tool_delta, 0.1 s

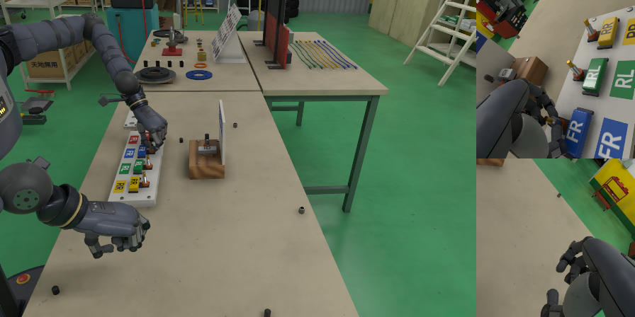R -196 497 473, 6 100 2, 87 -6 48, 15, tips 17 26 106, 17 68 108, 7 44 74, -10 40 66, -21 39 59. L -254 585 988, 3 100 -3, -79 4 62, 2, tips 18 -33 106, 20 -58 108, 7 -43 69, -10 -40 61, -21 -39 55. Base. Camera 621, 2 52 85, 100 -3 0

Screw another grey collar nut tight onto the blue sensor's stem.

R500500500500500500499t500499501i500500500m500500500r500500500l500500500 L500499500501502526498t501492496i501508496m500500498r500499498l500500499 B500500500
